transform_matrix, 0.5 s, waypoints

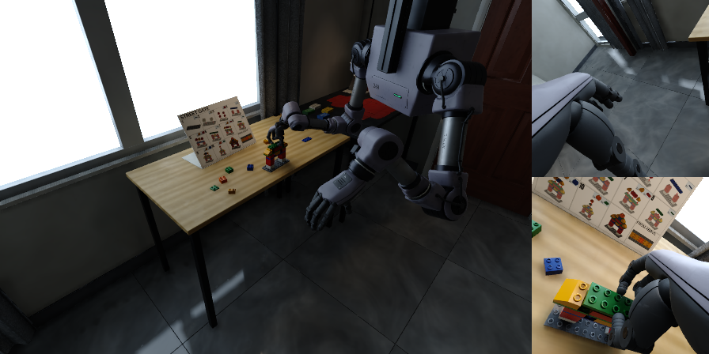R 367 -405 120, 0 9 -100, 37 -93 -8, 14, tips 14 26 109, 23 66 111, 5 45 63, -12 43 56, -28 40 51. L 460 340 288, 0 0 -100, -100 0 0, 96, tips 15 12 123, 26 -105 124, 5 -106 125, -16 -106 122, -40 -102 103. Base. Camera 777 843 789, -23 -80 -55, -96 28 -1
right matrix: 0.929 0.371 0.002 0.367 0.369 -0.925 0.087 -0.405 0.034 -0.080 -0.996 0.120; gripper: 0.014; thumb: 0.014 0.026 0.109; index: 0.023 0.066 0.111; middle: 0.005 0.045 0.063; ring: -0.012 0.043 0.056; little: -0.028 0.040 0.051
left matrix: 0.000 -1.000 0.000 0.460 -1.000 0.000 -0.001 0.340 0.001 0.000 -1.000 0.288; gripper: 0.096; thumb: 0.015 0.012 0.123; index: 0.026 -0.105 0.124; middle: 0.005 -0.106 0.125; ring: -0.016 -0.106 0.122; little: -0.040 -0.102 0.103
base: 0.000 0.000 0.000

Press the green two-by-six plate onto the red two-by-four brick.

right matrix: 0.929 0.371 0.003 0.367 0.369 -0.925 0.088 -0.405 0.035 -0.081 -0.996 0.124; gripper: 0.000; thumb: 0.020 0.052 0.093; index: 0.021 0.041 0.094; middle: 0.005 0.044 0.064; ring: -0.012 0.042 0.056
left matrix: 0.000 -1.000 0.001 0.460 -1.000 0.000 -0.001 0.340 0.001 -0.001 -1.000 0.288
